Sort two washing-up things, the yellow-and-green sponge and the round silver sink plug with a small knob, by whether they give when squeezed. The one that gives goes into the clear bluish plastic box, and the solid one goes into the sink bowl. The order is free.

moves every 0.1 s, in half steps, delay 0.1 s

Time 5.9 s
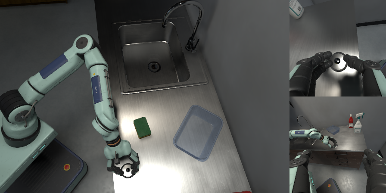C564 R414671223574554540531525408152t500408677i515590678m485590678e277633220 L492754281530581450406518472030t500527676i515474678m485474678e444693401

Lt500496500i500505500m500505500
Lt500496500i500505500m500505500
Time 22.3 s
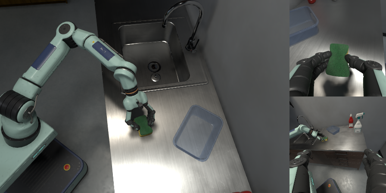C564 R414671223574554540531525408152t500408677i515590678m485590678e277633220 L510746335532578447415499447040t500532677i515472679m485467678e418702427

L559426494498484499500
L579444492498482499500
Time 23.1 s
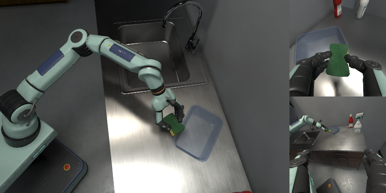C564 R414671223574554540531525408152t500408677i515590678m485590678e277633220 L545730331545577454430499429039t500531677i515472678m485467678e437694409

L598512491499482496500i500504499
L589512491499484496500t500495499m500505499
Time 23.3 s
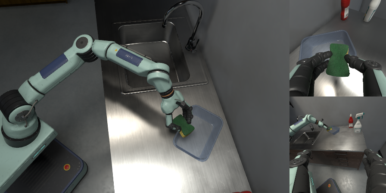C564 R414671223574554539531525408152t500408677i515590678m485590678e277633220 L556731330548576457434499424037t500530676i515473678m485468678e443694402

L579512492501486496500i500502499m500504499
L565514493501488498500t500496499
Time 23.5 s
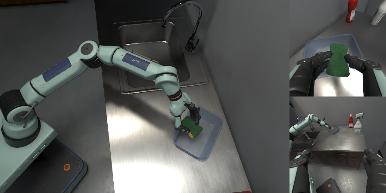C564 R414671223574554539531525408152t500408677i515590678m485590678e277633220 L565732329551576459438498421038t500531677i515473678m485468678e449696395

L551514495501490498500t500496499
L529510498m500504499
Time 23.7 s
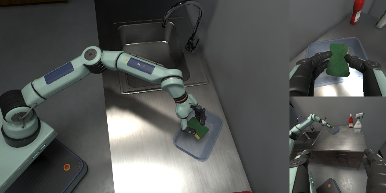C564 R414671223574554540531525408152t500408677i515590678m485590678e277633220 L571734328552576461441499419039t500531677i515472678m485467678e453697389

L511506501499496498500t500495499
Lm500505499
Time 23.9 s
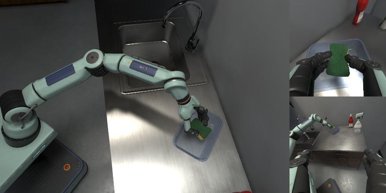C564 R414671223574554540531525408152t500408677i515590678m485590678e277633220 L574735328553576462443499418040t500532677i515472678m485467678e455699386

L500500500t500496499m500504499
hold
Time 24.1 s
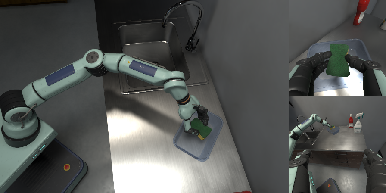C564 R414671223574554540531525408152t500408677i515590678m485590678e277633220 L574735328554575462443499418040t500532677i515472678m485467678e455699386

hold
L504522499t500495499
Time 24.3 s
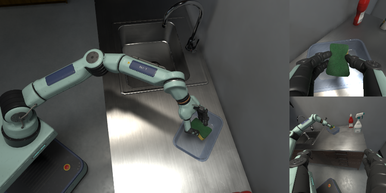C564 R414671223574554540531525408152t500408677i515590678m485590678e277633220 L574735328554575462443499418040t500532677i515472678m485466678e455699386

L505546496
L507562496m500505499
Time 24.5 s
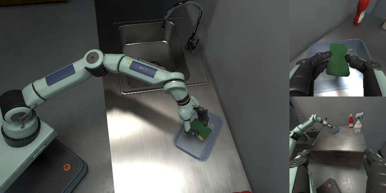C564 R413671223574554540531525408152t500408677i515590678m485590678e277633220 L574737328554575462443499418040t500532677i515472678m485466678e455699386

L507558496e506540506
L506550494
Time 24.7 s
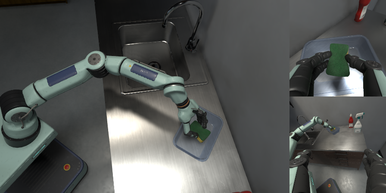C564 R414671223574554540531525408152t500408677i515590678m485590678e277633220 L575744328554575462443499418041t500532677i515472678m485466678e456703387

L506544494
L505536496
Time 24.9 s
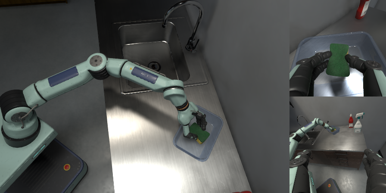C564 R414671223574554540531525408152t500408677i515590678m485590678e277633220 L576749327554575462443499418041t500532677i515472678m485466678e457707387

L502528499
L502514499
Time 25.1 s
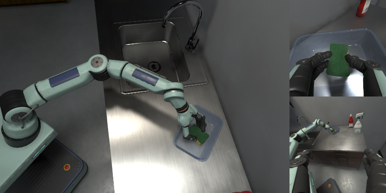C564 R414671223574554540531525408152t500408677i515590678m485590678e277633220 L576753327554575462443499418041t500532677i515472678m485466678e457709387

L500506500
hold
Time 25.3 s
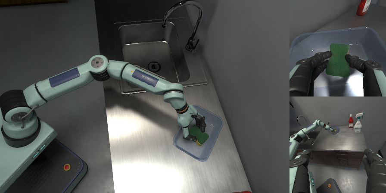C564 R414671223574554540531525408152t500408677i515590678m485590678e277633220 L576754327554575462443499418041t500532677i515472678m485466678e457710387

hold
hold
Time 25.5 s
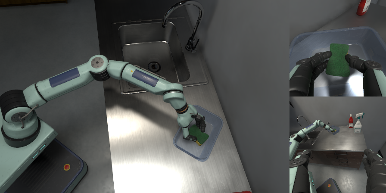C564 R414671223574554540531525408152t500408677i515590678m485590678e277633220 L576754327554575462443499418041t500532677i515472678m485466678e457710387

Lt500496499i500501500m500503500
Lt500503499i500494500m500497499
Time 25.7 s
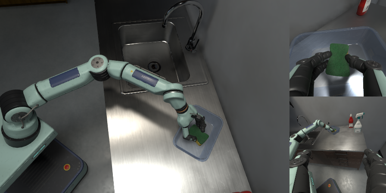C564 R414671223574554540531525408152t500408677i515590678m485590678e277633220 L576754327554575462443499418041t500532677i515472678m485466678e457710387

Lt500511500i500486500m500491500
Lt500512500i500485500m500490500
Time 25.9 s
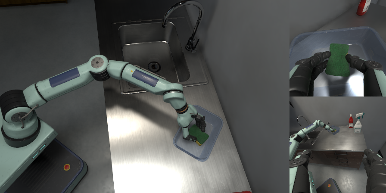C564 R414671223574554540531525408152t500408677i515590678m485590678e277633220 L576754327554575462443499418048t500536677i515468678m485463678e457710387

Lt500510500i500487500m500492500
Lt500507499i500494499m500495499
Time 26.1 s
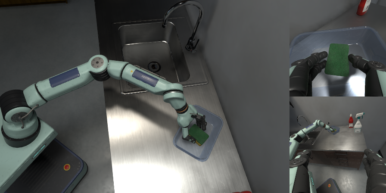C564 R414671223574554540531525408152t500408677i515590678m485590678e277633220 L576754327554575462443499418064t500544677i515458678m485457678e457710387

Lt500502500i500498500m500498500
hold
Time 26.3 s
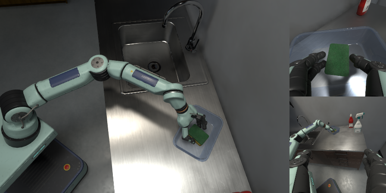C564 R414671223574554540531525408152t500408677i515590678m485590678e277633220 L576754327554575462443499418071t500548677i515455678m485454678e457710387

L500490500t500498500i500501500m500501500
L498470501
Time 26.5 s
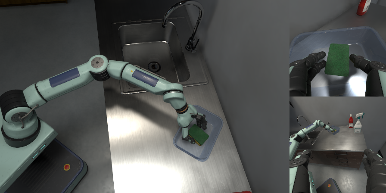C564 R414671223574554540531525408152t500408677i515590678m485590678e277633220 L576754327554575462443499418071t500547677i515454678m485454678e457710387

L496450501
L491434505
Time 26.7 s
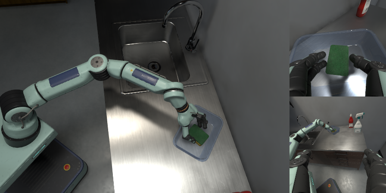C564 R414671223574554540531525408152t500408677i515590678m485590678e277633220 L576750327554575462443499418069t500546677i515455678m485455678e457709387

L485424511
L476418516
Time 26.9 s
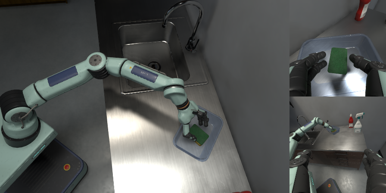C564 R414671223574554540531525408152t500408677i515590678m485590678e277633220 L575743328554575462443499418069t500546677i515455678m485455678e456705387

L470418520t500504500i500496500m500497500
L469422522t500507500i500493500m500493500
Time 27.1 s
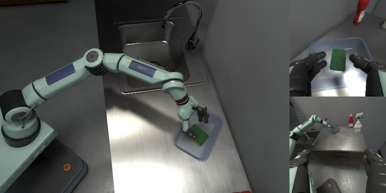C564 R414671223574554540531525408152t500408677i515590678m485590678e277633220 L572734329554575462443499418069t500546677i515455678m485455678e454700388

L470430520t500510500i500490500m500490500
L472440519t500511500i500489500m500489500
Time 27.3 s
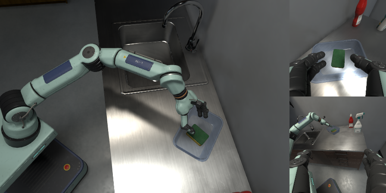C564 R414671223574554540531525408152t500408677i515590678m485590678e277633220 L569726332554575462443499417078t500551677i515451678m485451678e452695390

L477448515t500511500i500488500m500488500
L481456514t500512500i500488500m500488500
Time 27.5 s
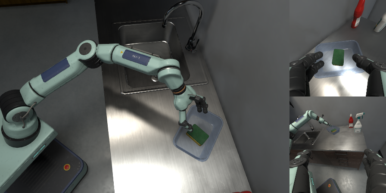C564 R414671223574554540531525408152t500408677i515590678m485590678e277633220 L566720334554575462443499418091t500558677i515444678m485444678e449691392

L486470509t500512500i500488500m500488500
L493486504t500513500i500488500m500489500
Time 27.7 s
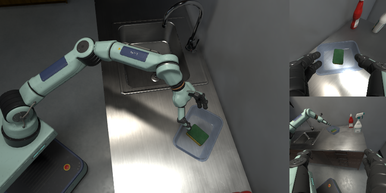C564 R414671223574554540531525408152t500408677i515590678m485590678e277633220 L564716335554575462443499418106t500565677i515437678m485437678e447688392

Lt500511500i500490500m500490500
Lm500494500
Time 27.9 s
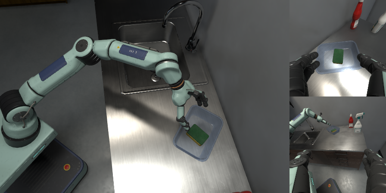C564 R414671223574554540531525408152t500408677i515590678m485590678e277633220 L564715335554575462443499418121t500573677i515429678m485430678e447687393

hold
Lt500499500
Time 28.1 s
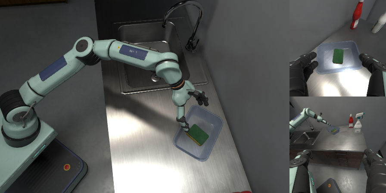C564 R414671223574554540531525408152t500408677i515590678m485590678e277633220 L564715335554575462443499418128t500577677i515426678m485426678e447687393

Lt500499500
hold
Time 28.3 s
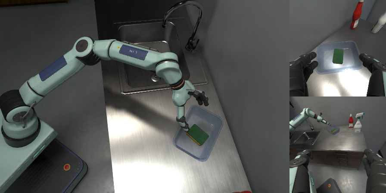C564 R414671223574554540531525408152t500408677i515590678m485590678e277633220 L564715335554575462443499418128t500576677i515425678m485426678e447687393

hold
hold
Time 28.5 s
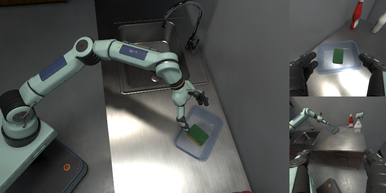C564 R414671223574554540531525408152t500408677i515590678m485590678e277633220 L564715335554575462443499418128t500576677i515425678m485426678e447687393

hold
hold
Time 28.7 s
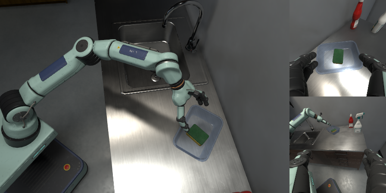C564 R414671223574554540531525408152t500408677i515590678m485590678e277633220 L564715335554575462443499418128t500576677i515425678m485426678e447687393

hold
hold
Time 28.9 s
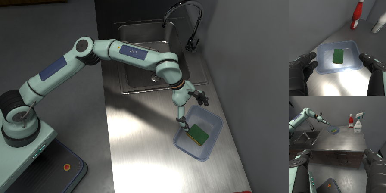C564 R414671223574554540531525408152t500408677i515590678m485590678e277633220 L564715335554575462443499418128t500576677i515425678m485426678e447687393

hold
hold
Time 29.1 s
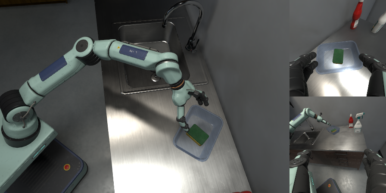C564 R414671223574554540531525408152t500408677i515590678m485590678e277633220 L564715335554575462443499418128t500576677i515425678m485426678e447687393

hold
hold
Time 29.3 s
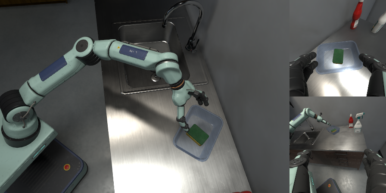C564 R414671223574554540531525408152t500408677i515590678m485590678e277633220 L564715335554575462443499418128t500576677i515425678m485426678e447687393

done
